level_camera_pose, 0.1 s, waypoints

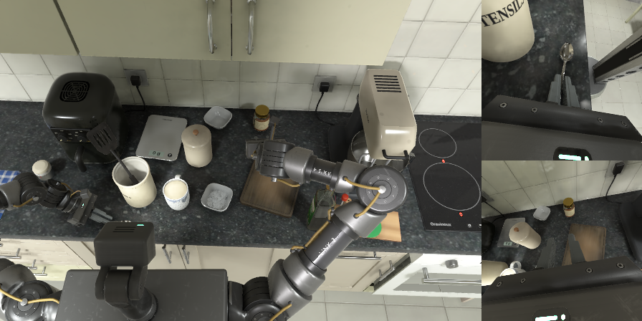R 79 908 672, -5 64 76, 100 0 7, 26. L -456 1207 535, 70 71 -12, -18 0 -98, 6. Base. Camera 1223, 1 84 55, 100 -2 0
R520727418495564576600500507026 L386802384570571488482500402006 B500500500

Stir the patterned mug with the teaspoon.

L386802384570571487482500402006
